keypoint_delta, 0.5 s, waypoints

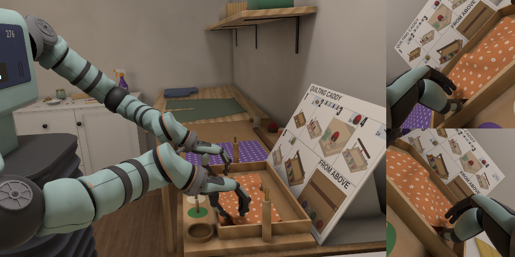R 65 377 589, 29 96 4, 94 -29 16, 21, tips 13 23 104, 18 57 106, 3 55 105. L 51 376 790, 26 97 2, -96 26 -8, 20, tips 13 -24 104, 18 -56 105, 3 -56 106. Base. Camera 424, -2 29 96, 100 7 0

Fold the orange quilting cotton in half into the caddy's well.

R494481500494502499506498501t500496500i500503499m500505500 L493481500492502499509497501t500506500i500497500m500496500
